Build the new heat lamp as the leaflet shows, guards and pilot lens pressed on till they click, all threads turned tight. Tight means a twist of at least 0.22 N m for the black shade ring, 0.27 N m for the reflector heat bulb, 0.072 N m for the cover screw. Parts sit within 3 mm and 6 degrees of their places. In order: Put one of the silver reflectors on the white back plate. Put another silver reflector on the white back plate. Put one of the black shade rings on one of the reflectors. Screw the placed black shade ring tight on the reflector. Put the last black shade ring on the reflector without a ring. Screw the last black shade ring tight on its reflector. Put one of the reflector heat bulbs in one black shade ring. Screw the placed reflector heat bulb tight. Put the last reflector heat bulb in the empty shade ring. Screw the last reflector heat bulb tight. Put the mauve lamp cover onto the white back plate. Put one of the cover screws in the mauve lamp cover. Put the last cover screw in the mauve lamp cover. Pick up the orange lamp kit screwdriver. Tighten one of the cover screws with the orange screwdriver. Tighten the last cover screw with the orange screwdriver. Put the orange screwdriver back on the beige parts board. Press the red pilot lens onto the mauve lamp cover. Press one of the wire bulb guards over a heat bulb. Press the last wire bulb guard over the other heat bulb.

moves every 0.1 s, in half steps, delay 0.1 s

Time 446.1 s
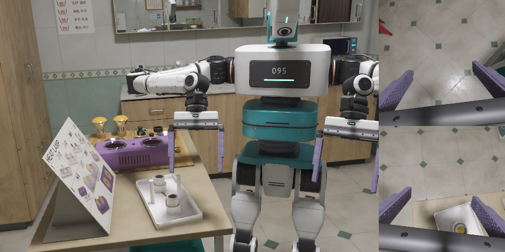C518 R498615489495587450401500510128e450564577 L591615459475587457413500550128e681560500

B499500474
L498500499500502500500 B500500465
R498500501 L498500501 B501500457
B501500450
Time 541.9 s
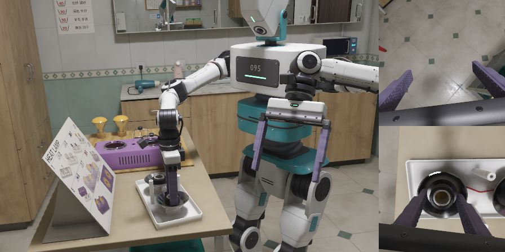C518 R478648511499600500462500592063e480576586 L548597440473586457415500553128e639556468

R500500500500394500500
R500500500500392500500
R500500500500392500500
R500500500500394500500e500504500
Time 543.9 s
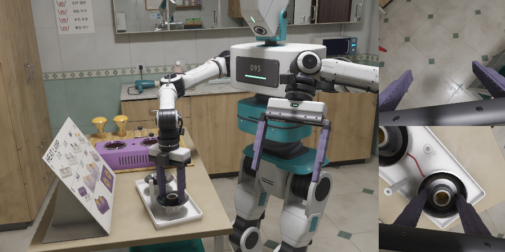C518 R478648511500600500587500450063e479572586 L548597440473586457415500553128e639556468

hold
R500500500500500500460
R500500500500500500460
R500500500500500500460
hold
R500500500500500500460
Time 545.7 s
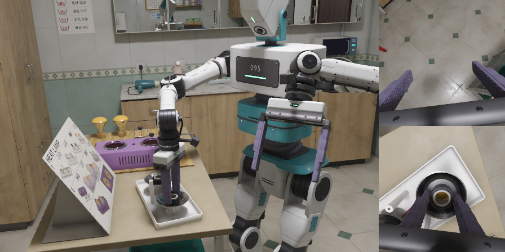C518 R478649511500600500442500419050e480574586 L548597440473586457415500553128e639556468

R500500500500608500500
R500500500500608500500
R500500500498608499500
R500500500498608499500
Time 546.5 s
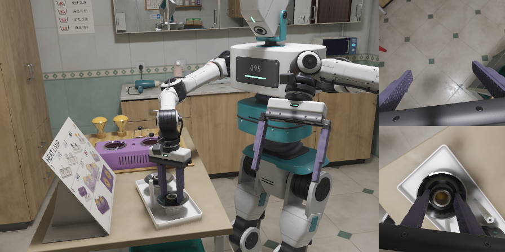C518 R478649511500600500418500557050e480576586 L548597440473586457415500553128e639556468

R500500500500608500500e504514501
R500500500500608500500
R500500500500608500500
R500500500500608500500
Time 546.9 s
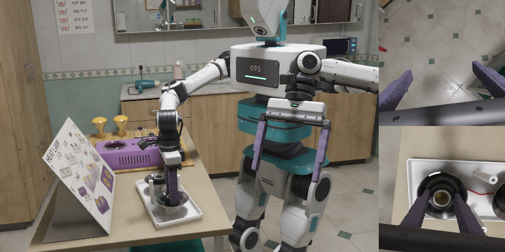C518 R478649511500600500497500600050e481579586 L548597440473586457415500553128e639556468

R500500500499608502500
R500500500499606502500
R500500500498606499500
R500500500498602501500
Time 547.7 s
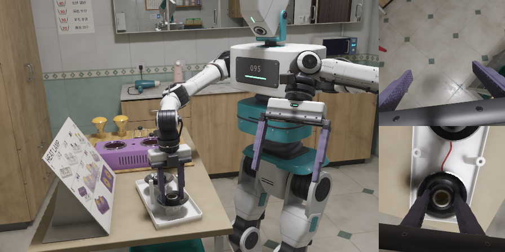C518 R478649511500600500596500529050e482581586 L548597440473586457415500553128e639556468

hold
R500500500499500502512
hold
hold
hold
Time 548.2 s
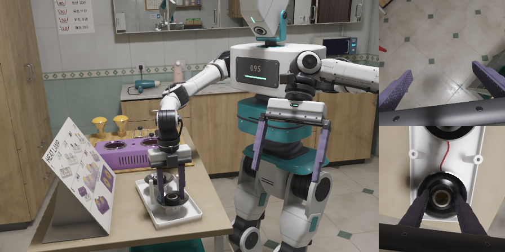C518 R478649511500600500596500527062e482582586 L548597440473586457415500553128e639556468

R500500500500476500500
R500500500500432500500
R500500500500402500500
R500500500500394500500
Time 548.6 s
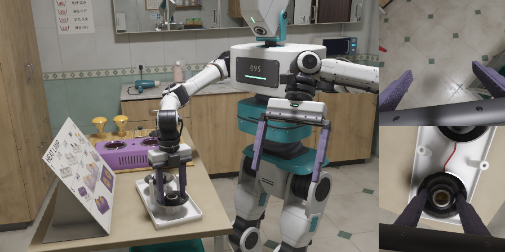C518 R478649511500600500587500550062e481581586 L548597440473586457415500553128e639556468

R498498499500394500500
R500498500502392501500
R500500500499392502500
R501500498500392500500
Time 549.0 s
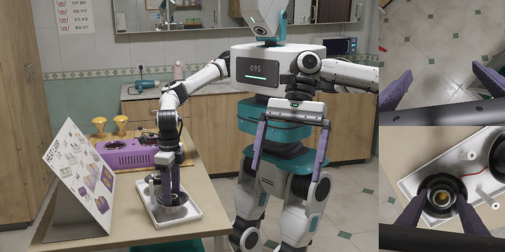C518 R478649511500600500523500597062e481578586 L548597440473586457415500553128e639556468

R498500499500392500500
R500500500500394500500
R500500500500394500500
R500500500500392500500
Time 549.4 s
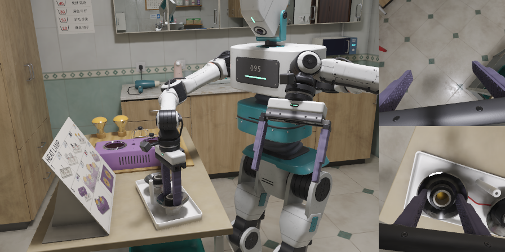C518 R478649511500600500444500583062e480577586 L548597440473586457415500553128e639556468

R500500500500392500500
R500500500500394500500
R500500500500394500500
R500500500500392500500
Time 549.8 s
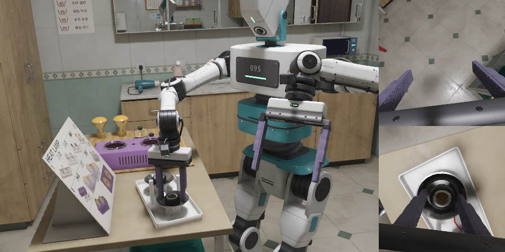C518 R478649511499600500401500515062e480575586 L548597440473586457415500553128e639556468

R500500500500392500500
R500500500502392501500
R500500500502392501500
R500500500500394500500
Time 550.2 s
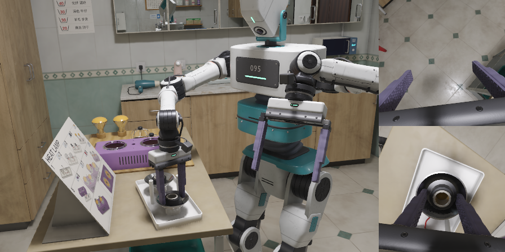C518 R478649511499600500429500429062e480573586 L548597440473586457415500553128e639556468

R500500500500394500500
R500500500500392500500
R500500500502392501500
R500500500502392501500
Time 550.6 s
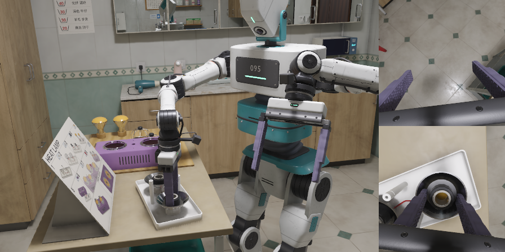C518 R478649511499600499494499400062e479573586 L548597440473586457415500553128e639556468

R500498500500392500500
R500498500500394500500
R500500500502410501500
R500502500502440501500
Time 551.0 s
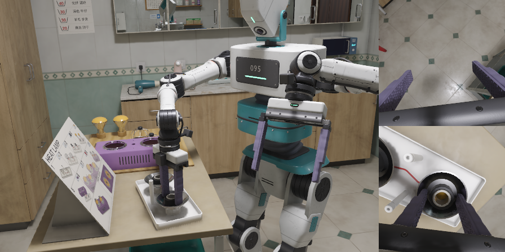C518 R478649511499600500569500428062e479571586 L548597440473586457415500553128e639556468

R500500500500470500500
R500500500500488500500
hold
R500500500
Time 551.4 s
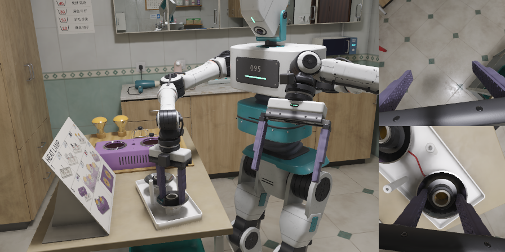C518 R478649511499600500587500451062e479571585 L548597440473586457415500553128e639556468

R500500500500502500460
R500500500500502500460
R500500500500500500460
hold
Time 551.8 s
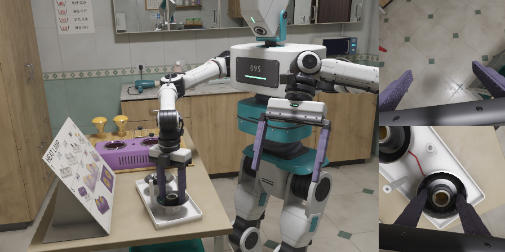C518 R478649511499600500587501451062e479571585 L548597440473586457415500553128e639556468

R500500500500500500460
R500500500500500500490
R500500500500524500490
R500500500500566500490
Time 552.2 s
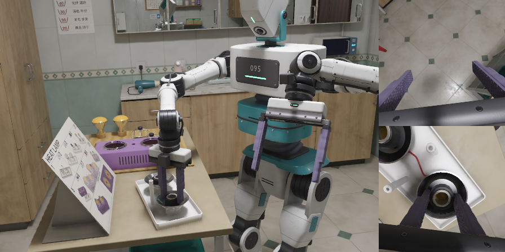C518 R478649511499600500587501451051e479571585 L548597440473586457415500553128e639556468

R500500500498596499500e499510502
R500500500498604499500
R500500500498604499500
R500500500498604499500
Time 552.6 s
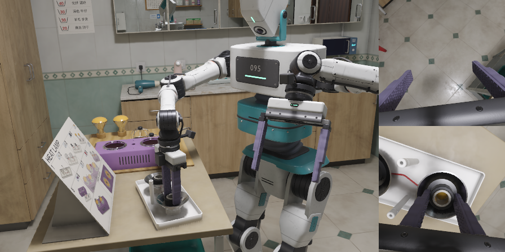C518 R478649511499600500541501409051e480573586 L548597440473586457415500553128e639556468

R500500500498604499500
R500500500498604499500
R500500500498604499500
R500500500498604501500
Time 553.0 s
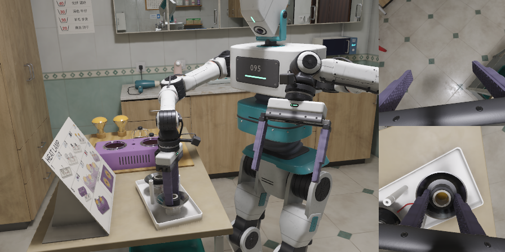C518 R478649511500600501463501407051e480573585 L548597440473586457415500553128e639556468

R500500500498604501500
R500500500498604501500
R500500500498604501500
R500500500498604501500
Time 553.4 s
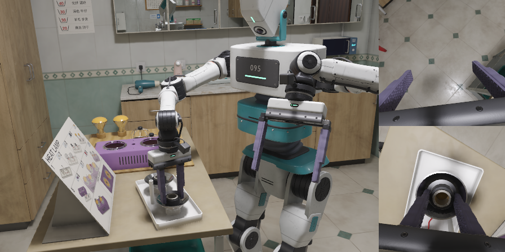C518 R478649511500600501404500471051e480575586 L548597440473586457415500553128e639556468

R500500500499606502500
R500500500499606502500e502512501
R500500500499604502500
R500500500499604502500
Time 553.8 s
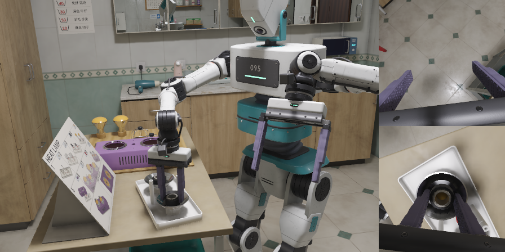C518 R478649511500600500408500540051e480576586 L548597440473586457415500553128e639556468

R500500500499604502500
R500500500500604500500
R500500500502604501500
R500500500500604500500
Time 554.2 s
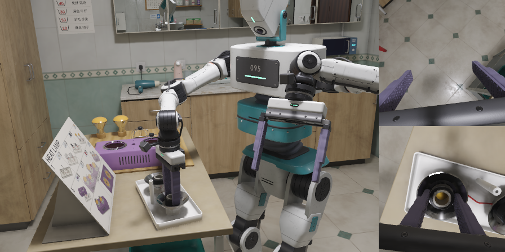C518 R478649511500600499465500594051e480578587 L548597440473586457415500553128e639556468

R500500500500604500500
R500500500500604500500
R500500500500590500500
R500500500500562500500
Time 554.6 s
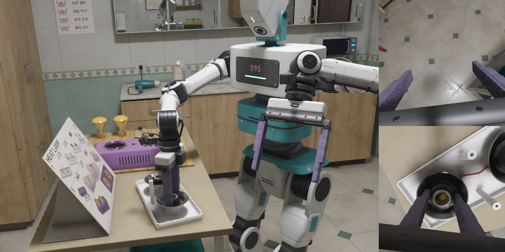C518 R478650511499600500543501590051e481579586 L548597440473586457415500553128e639556468

R500500500500542500500
R500500500500536500500
R500500500500536500500
R500500500500536500500
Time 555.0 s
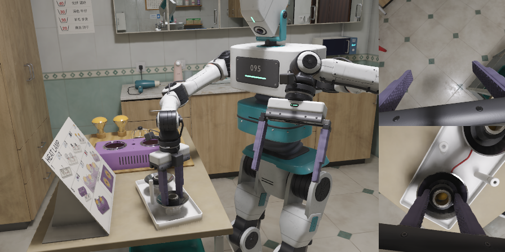C518 R478650511499600500574501567051e481580586 L548597440473586457415500553128e639556468

R500500500500528500500
hold
hold
hold
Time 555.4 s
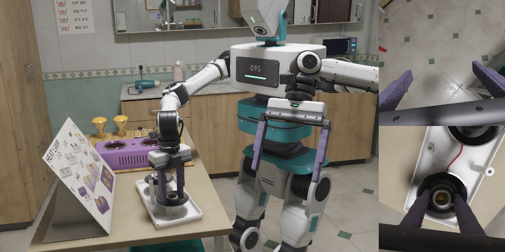C518 R478650511499600500585501553051e482580586 L548597440473586457415500553128e639556468

R500500500500504500512
hold
hold
hold
hold
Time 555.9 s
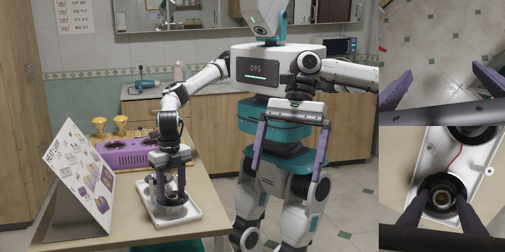C518 R478650511499600500586500552063e482580586 L548597440473586457415500553128e639556468

hold
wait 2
R498476499
R499452504500500500533
R500436523503498503500
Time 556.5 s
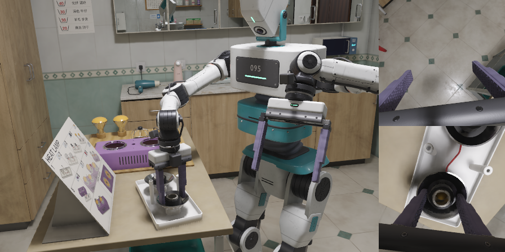C518 R478648511499600500586500551063e481580586 L548597440473586457415500553128e639556468

R498432545507496504500e474482526
R489434565509496505500
R480444582511496507500
R475452593511496507500e456476563
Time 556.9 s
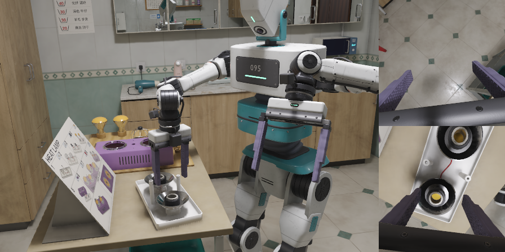C518 R477633520496600504585501553096e475575592 L548596440473586457415500553128e639556468

R470460596509496505500e453456574
R467468599510498503500e456440579
R465472598510498503500e462428579
R463478600510498503500e472442582 Le498504499
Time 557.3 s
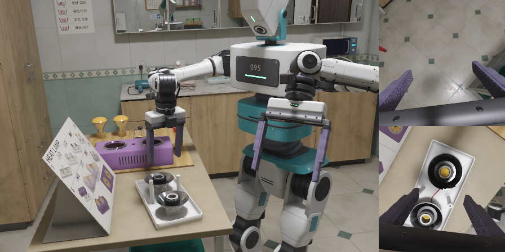C518 R470623543491599510583502556096e463562613 L548596440473586457415500553128e639556468

R463480600510498503500
R463482600507496504500e486472583 Le502496501
R461488599507498504500e492472585
R459490599508498502500e498480586
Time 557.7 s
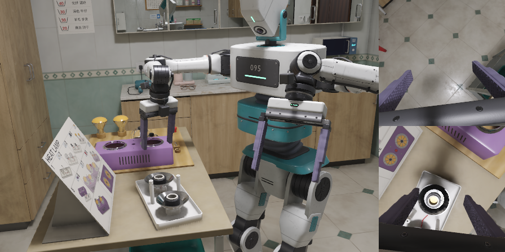C518 R461619565487598515582503558096e460555632 L548597440473586457415500553128e639556468

R461492599508498502500e503488588
R461492599507498504500
R460494597507498504500
R460498597507498504500
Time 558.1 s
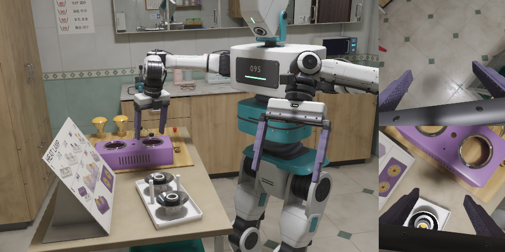C518 R454617584484597518581502559096e461554647 L548597440473586457415500553128e639557467

R460498597505498503500
R460498597505498503500
R460500597507498504500
R461502599
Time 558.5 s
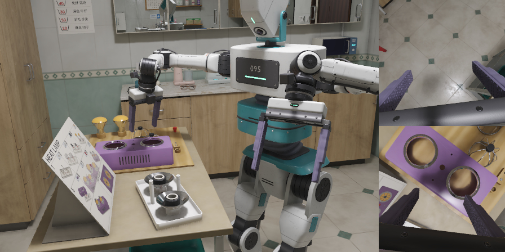C518 R443617609481596522580502561096e468556670 L548596440473586457415500553128e639556467

R461504599505498503500
R460506597507498504500
R460506595507498504500
R460506597
